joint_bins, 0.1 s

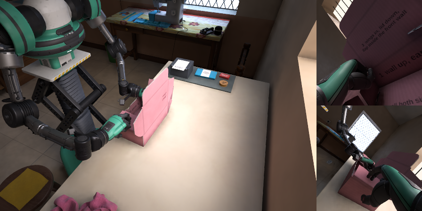R joints 14 23 1 83 94 -87 -86, 446 -173 80, 11 57 -82, 9 81 58, 51, tips 15 14 125, 24 80 126, 6 80 125, -10 40 66, -22 39 59. L joints 22 20 -60 90 -59 -63 93, 536 57 49, 71 12 -69, -68 -9 -72, 0, tips 35 -65 102, 21 -42 63, 6 -40 62, -10 -38 59, -22 -37 55. Torso joints 313. Base. Camera 805 -620 697, -30 69 -66, 92 40 0

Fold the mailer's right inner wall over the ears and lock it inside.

128 127 127 129 127 129 129 142 128 128 128 128 128 128 128 128 128 128 128 128 128 128 128 128 128 128 128 128 128 128 0 128 128 128 128 128 128 128 128 128 128 128 128 128 128 128 128 128 128 128
